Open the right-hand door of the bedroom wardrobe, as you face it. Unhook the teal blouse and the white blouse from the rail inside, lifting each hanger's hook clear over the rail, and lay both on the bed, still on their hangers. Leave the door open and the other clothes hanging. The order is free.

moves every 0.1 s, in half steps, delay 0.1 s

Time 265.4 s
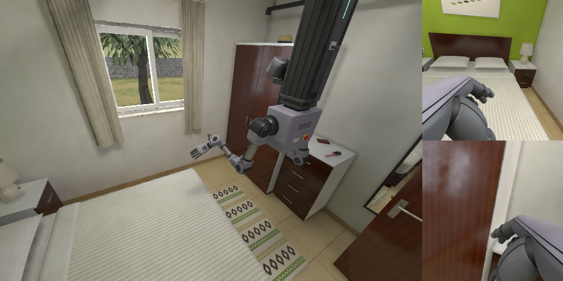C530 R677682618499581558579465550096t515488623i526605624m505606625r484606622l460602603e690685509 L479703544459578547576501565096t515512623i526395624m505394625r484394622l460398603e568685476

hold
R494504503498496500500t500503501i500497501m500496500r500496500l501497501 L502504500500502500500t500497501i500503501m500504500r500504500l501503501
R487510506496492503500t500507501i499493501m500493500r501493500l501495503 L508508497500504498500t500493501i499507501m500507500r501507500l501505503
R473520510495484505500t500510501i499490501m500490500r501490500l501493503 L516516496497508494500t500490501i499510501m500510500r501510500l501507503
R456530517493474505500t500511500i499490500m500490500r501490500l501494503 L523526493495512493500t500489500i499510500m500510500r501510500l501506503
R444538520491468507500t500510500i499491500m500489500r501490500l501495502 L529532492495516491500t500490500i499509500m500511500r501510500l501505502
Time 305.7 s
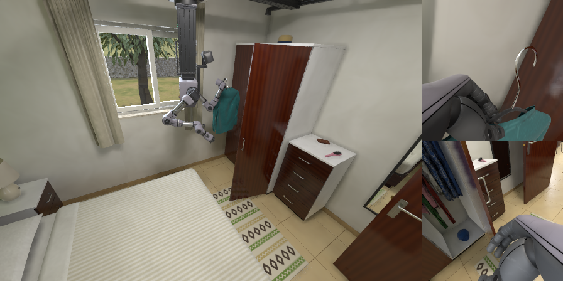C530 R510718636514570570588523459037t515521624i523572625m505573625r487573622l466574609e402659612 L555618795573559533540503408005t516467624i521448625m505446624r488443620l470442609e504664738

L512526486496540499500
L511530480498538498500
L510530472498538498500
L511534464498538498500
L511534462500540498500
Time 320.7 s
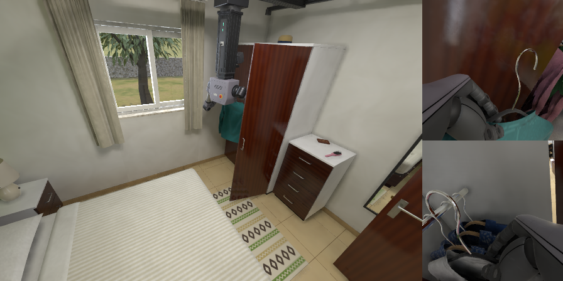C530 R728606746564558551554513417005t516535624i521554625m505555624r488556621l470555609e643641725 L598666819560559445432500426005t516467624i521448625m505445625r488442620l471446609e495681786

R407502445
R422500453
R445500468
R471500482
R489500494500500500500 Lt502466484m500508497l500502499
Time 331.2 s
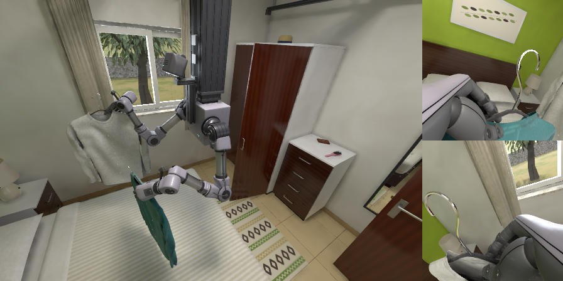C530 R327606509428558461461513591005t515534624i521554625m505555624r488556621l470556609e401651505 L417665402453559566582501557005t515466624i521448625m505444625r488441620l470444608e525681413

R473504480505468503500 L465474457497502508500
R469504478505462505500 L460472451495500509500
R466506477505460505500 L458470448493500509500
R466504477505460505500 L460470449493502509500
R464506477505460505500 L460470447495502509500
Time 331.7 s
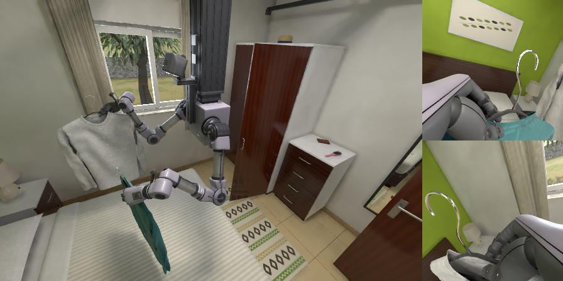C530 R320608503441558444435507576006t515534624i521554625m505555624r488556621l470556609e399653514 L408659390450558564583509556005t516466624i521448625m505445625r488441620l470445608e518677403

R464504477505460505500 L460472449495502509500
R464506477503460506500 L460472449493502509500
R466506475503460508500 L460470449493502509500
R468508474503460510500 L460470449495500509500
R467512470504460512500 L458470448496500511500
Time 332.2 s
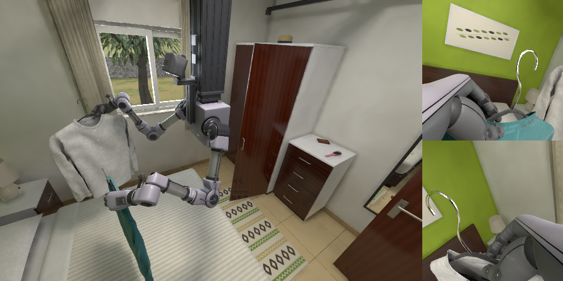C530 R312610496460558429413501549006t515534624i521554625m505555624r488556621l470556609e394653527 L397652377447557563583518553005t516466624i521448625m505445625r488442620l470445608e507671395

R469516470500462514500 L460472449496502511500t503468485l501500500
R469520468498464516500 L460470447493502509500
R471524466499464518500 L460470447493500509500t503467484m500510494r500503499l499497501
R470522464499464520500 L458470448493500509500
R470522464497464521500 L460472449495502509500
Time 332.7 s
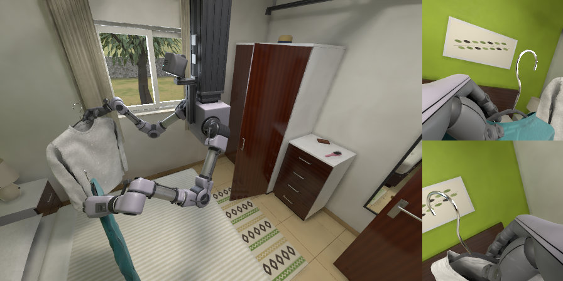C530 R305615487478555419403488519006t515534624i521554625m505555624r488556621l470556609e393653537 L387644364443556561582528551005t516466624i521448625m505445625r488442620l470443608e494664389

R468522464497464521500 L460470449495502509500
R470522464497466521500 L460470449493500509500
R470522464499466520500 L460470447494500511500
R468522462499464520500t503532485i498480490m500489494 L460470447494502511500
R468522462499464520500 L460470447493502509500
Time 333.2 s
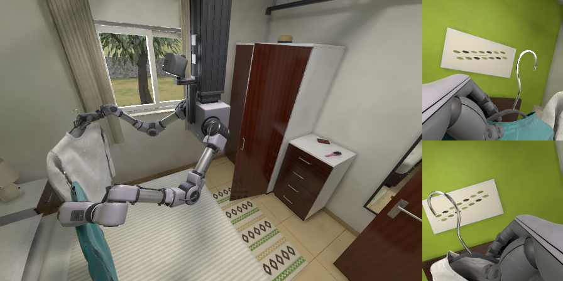C530 R298621477495552415405472489005t515535624i521554625m505555624r488556621l470556609e391650539 L376637350440554559580537548005t516466624i521448625m505445624r488442620l470442609e482653384

R468522462499464520500 L458470448493500509500
R470522464499466520500 L460472449495500509500
R471520468499468518500 L463474453495500509500
R476516471498472516500 L470476458495500507500
R483508478498480512500 L478482471497500505500
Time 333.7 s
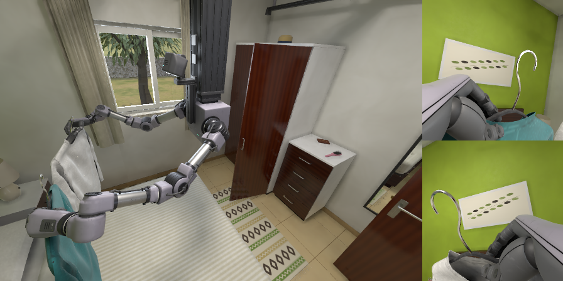C530 R291627468512551415418457463005t516534624i521554625m505555624r489555621l470556609e383636534 L366630338437552558578545544005t516466624i521448625m505445624r488442620l470442609e469635380

R492504485499488508500 L485488482
R497502492501494504500 L493494491498500502500
Lt502467484i498519490m500509495
hold
hold
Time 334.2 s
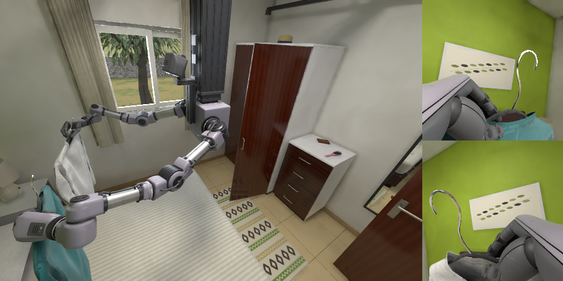C530 R290629466516552416423453456005t516534624i521554625m505555624r489555621l470556609e379624530 L364628335436552557577547543005t516466624i521448625m505445624r488442620l470442609e465624378

hold
hold
hold
R498498498t501532485m500490495r500497499
hold
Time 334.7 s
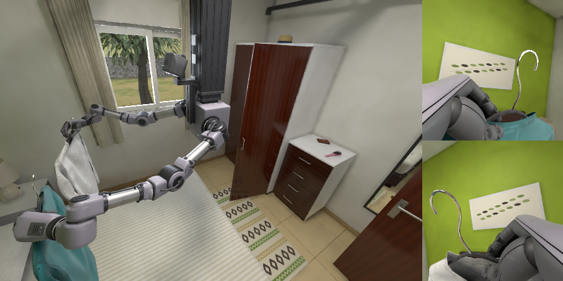C530 R290628466516552416423453456005t516534624i521554625m505555624r489555621l470556609e379624530 L364628334436552557577547543005t515466624i521448625m505445624r488442620l470442609e465624378

hold
hold
L500500500
R500504500 L500504500
R500512500e500512500 L500512500e500512500
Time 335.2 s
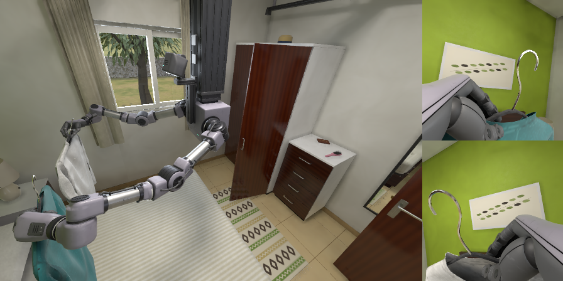C530 R289628465516552416423453456005t516535624i521554625m505555625r488556621l470556609e379623530 L364629335436552557577547543005t515466624i521448625m505445624r488442620l470442609e465624378

R500522500e500524500 L500522500e500524500
R500532500e498532500 L500534500e500534500
R500540500e500536500 L500542500e500536500
R500542500e500534500 L500542498e500534500
R500538500e498534500 L500538498e500534500
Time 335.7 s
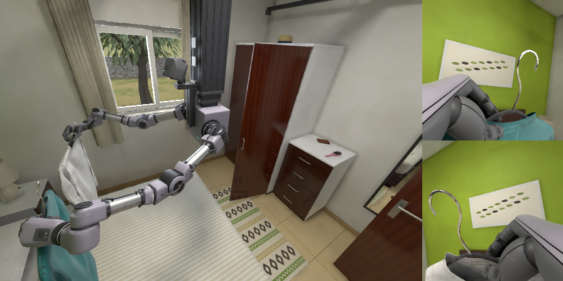C530 R290637465516552416423453456005t516535624i521554625m505555625r488556621l470556609e379629530 L364637335436552557577547543005t515466624i521448625m505445624r488442620l470442609e465631378

R498534500e498534500 L498532500e500536500
R498534500e498536500 L500532500e500536500
R498534500e498538500 L500534500e500538500
R500538500e500540500 L500538498e500538500
R500538500e500540500 L498538500e500540500
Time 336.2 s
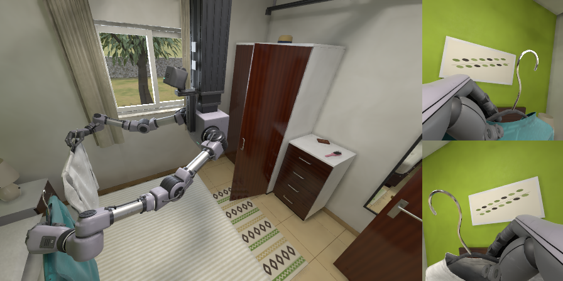C530 R289646465516552416423453456005t516535624i521554625m505555625r488556621l470556609e379638530 L364647335436552557577547543005t515466624i521448625m505445624r488442620l470442609e465640378

R500536500e500538500 L498536500e500538500
R500534500t501531485m500489494r500495498e500538500 L500536500e500538500
R500534500e500536500 L500536498e500536500
R500532500e498536500 L500532498e500536498
R498536500e498536500 L500536500e500538500
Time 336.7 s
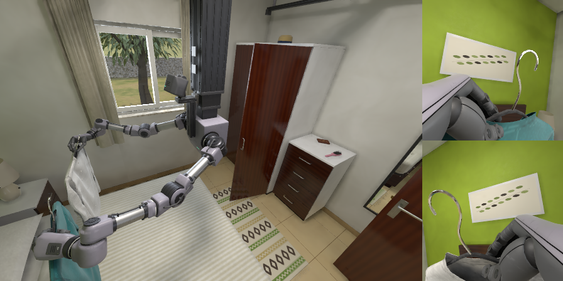C530 R290656466516552416423453456005t515535624i521554625m505555625r488556621l470556609e379649530 L364656334436552557577547543005t515466624i521448625m505445624r488442620l470442609e465650378

R498536500e498536500 L500536500e500538500
R500536500e500536500 L500536500e500538500
R500532500e500538500 L500532498e500536500
R500534500e500536500 L500534500m500509496r500503499e500536500
R500532500e498534500 L500532500e500534500
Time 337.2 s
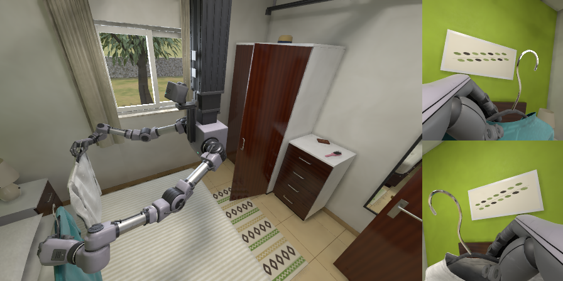C530 R290665466516552416423453456005t515535624i521554625m505555625r488556621l470556609e379658530 L364666334436552557577547543005t515466624i521448625m505445624r488442620l470442609e465659378

R500530500e498532500 L498530500e500534500
R498530500e498532500 L498530498e498534498
R498538500e498538500 L500538498e500538498
R500540500e500540500 L500540500e500542500
R500536500e500538500 L500536500e500538500
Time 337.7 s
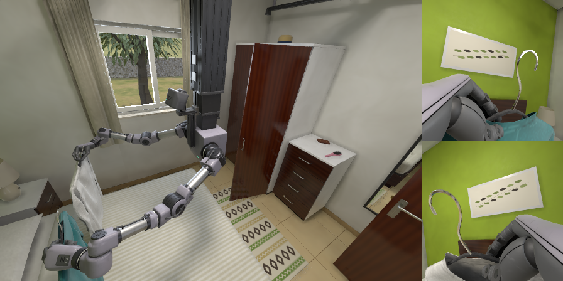C530 R289675466516552416423453456005t515535624i521554625m505555625r488556621l470556609e379667530 L364675334436552557577547543005t515466624i521448625m505444625r488441620l470442609e465668378

R500532498e500536500 L500532500e500536500
R498532498e500536500 L500532498e500536500
R500536500e500538500 L500536500e500538500
R500536500e498538500 L500536500e500538500
R500530500e498536500 L498532500e500536500
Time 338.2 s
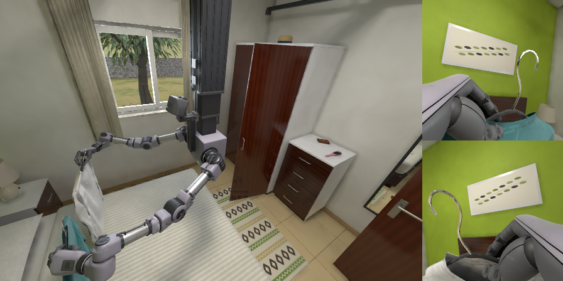C530 R290684466516552416423453456005t515535624i521554625m505555625r488556621l470556609e379677530 L364684335436552557577547543005t515466624i521448625m505444625r488441620l470442609e465678378

R498522500e498532500 L500522498e498532498
R498512500e498522500 L500510498e498522498
hold
hold
hold
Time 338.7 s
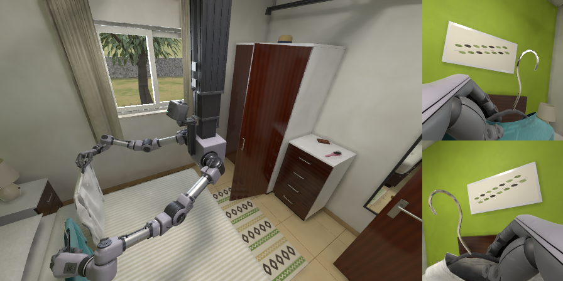C530 R290688466516552416423453456005t515535624i521554625m505555625r488556621l470556609e379683530 L364688334436552557577547543005t515466624i521448625m505444625r488441620l470442609e465684378

hold
hold
R511504506 L511504506
R524510515500498500500 L524512515500502500500
R549526531500496500500 L548526527
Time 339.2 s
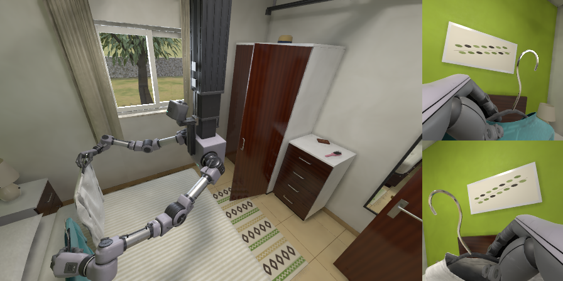C530 R291688466516552416423453456005t515535624i521554625m505555625r488556621l470556609e379685531 L365689335436552557577547543005t515466624i521448625m505444625r488441620l470442609e466686378

R565532541500496502500 L566530535500504500500
R578540547502494502500 L579538545498506500500
R582542547500492502500 L584542548498508500500
R581542545500492500500 L580544547498508500500
R579546545500492500500 L579550545500508498500
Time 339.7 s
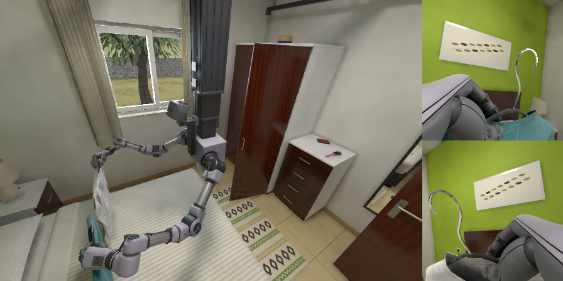C530 R308698477519553417426453452005t515535623i521554625m505555625r488556621l470556609e390708546 L383697345438553558579548539005t515466624i521447625m505444625r488441620l470442609e485708379

R580556547502490500500 L581560545500510498500
R580558547502490500500 L582554547500510498500
R575550543502490500500 L575550542500510498500
R573552544502490498500 L573552542502510498500
R573556544501490496500 L575556542502510498500
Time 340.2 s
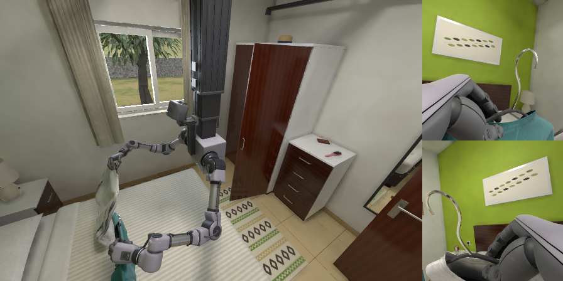C530 R329711488525555420430454446005t515534624i521553625m505555625r488556622l470557609e404718570 L403711357444555562582546533005t515466624i521448625m505444625r488441620l470442609e512717379

R573558544501492496500 L577556541502510498500
R573558542502492498500t503531486 L575556540502508498500
R573560544502492498500 L573560540501506496500
R571562542 L571562540501506496500
R569564540502496498500 L570564538
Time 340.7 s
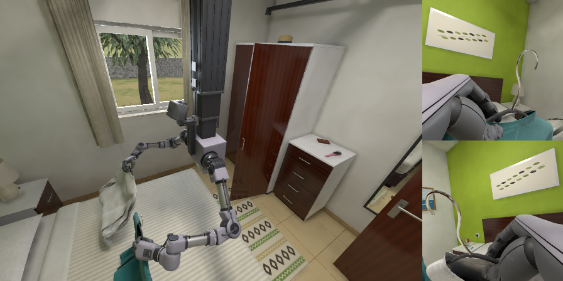C530 R348726499531555423432456441005t515534624i521553625m505555625r488556622l470557609e417713592 L422726368450556566585543529005t515466624i521448625m505444625r488441620l470442609e538713378

R569566540502496498500 L570566538502504498500
R569564540502496498500 L568564538502504498500
R569566540502496498500 L569566540502504498500
R569566540502496498500 L571566540
R569568540 L570568538502502498500
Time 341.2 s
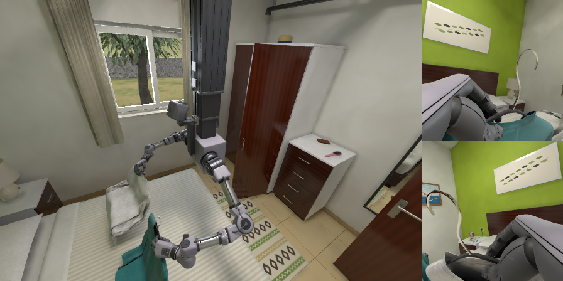C530 R366743510534556424433458439005t515534624i521553625m505555625r488556622l470557609e426704606 L440743378452556568587542527005t515466624i521448625m505444625r488441620l470442609e554703379

R566568539 L568566536
R567570541 L568570538
R566568539 L568570536
R568568538 L566570539
R566570539 L566568539
